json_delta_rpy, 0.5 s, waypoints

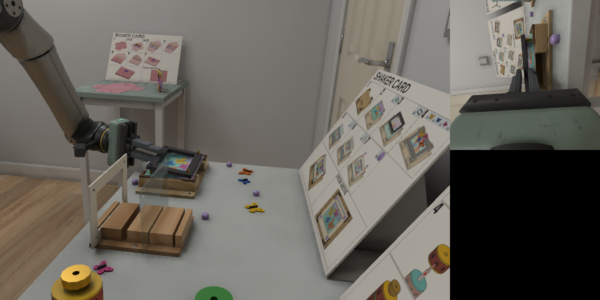R 565 -272 52, -29 -95 -10, 0 10 -99, 13. Base. Camera -217 -504 342, 94 9 -32, 11 -99 5

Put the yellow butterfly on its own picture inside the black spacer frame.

{"arm": {"position": {"x": -2.5, "y": 24.1, "z": 9.9}, "rotation": {"roll": 1.9, "pitch": -2.4, "yaw": -0.4}}, "base": {"forward": -0.1, "left": 0.0, "turn_left": 0.0}}
